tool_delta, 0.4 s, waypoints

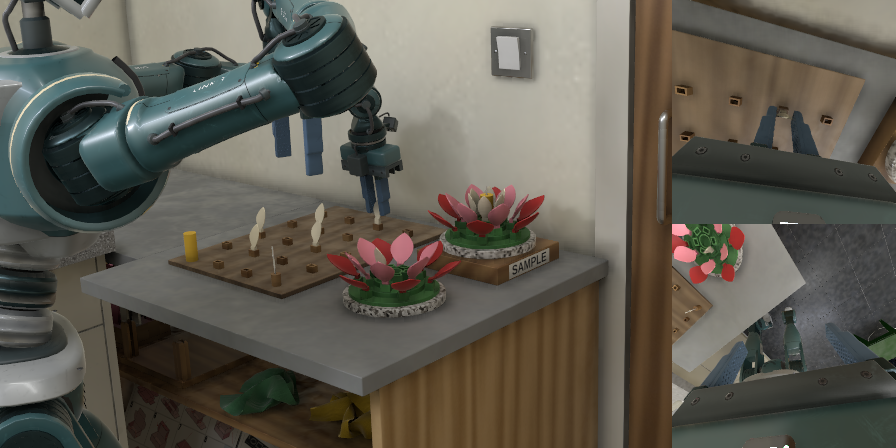R -69 324 1418, 0 100 0, 36 0 -93, 110. L 44 559 1992, 9 99 10, 71 1 -71, 22. Base. Camera 1472, -2 28 96, 100 6 0

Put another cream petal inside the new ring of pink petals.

R500500500 L479524443498500513496 B500500500
